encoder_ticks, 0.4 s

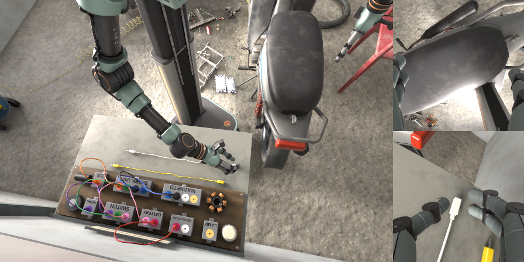R joints -20 16 85 72 -31 -14, 419 -246 38, 66 41 -63, 73 -56 40, 23, tips 0 -20 145, 12 19 146, -12 20 147. L joints 19 16 94 16 -112 91, 502 326 221, 0 0 -100, 0 -100 0, 126, tips 0 75 145, 12 -74 147, -12 -74 147. Torso joints 917. Base. Camera 501 -447 844, -32 24 -91, 76 64 -10
1817,2230,3014,2863,1691,1887,23,0,-20,145,12,19,146,-12,20,147,2260,2226,3114,2230,771,3084,126,0,75,145,12,-74,147,-12,-74,147,917,0,0,2048

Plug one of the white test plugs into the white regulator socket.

1837,2215,2966,2880,1703,1851,9,0,-12,145,12,11,147,-12,12,147,2260,2225,3114,2230,771,3084,126,0,75,145,12,-74,147,-12,-74,147,917,0,0,2048
